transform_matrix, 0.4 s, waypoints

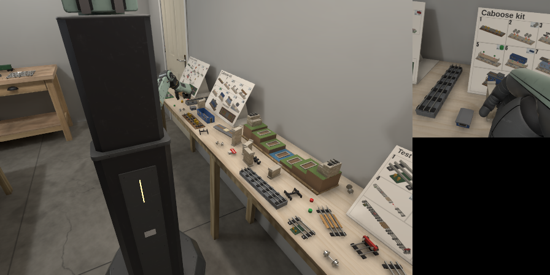R 634 -437 129, 50 -5 -86, -10 -99 0, 33, tips 20 20 149, 20 92 150, 8 52 90, -13 48 80. Base. Camera -869 32 692, 80 -34 -50, -40 -92 -1
matrix: 0.859 -0.101 0.501 0.634 -0.086 -0.995 -0.053 -0.437 0.504 0.002 -0.864 0.129; gripper: 0.033; thumb: 0.020 0.020 0.149; index: 0.020 0.092 0.150; middle: 0.008 0.052 0.090; ring: -0.013 0.048 0.080
base: 0.000 0.000 0.000

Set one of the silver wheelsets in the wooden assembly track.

matrix: 0.860 -0.100 0.500 0.643 -0.086 -0.995 -0.052 -0.438 0.503 0.002 -0.865 0.075; thumb: 0.019 0.020 0.149; index: 0.019 0.092 0.150; middle: 0.008 0.052 0.089
